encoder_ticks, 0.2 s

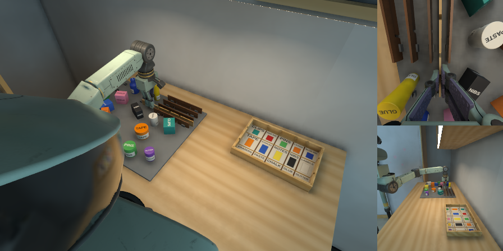R joints -59 99 87 69 83 96 91, 799 254 37, 0 0 -100, -98 20 0, 3. Torso joints 569. Base. Camera 143 -173 677, 65 25 -71, 35 -94 0
1381,3169,3039,2828,2992,3138,3081,3,569,0,0,2048

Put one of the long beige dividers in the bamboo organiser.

1386,3189,3027,2814,2979,3158,3087,0,569,0,0,2048
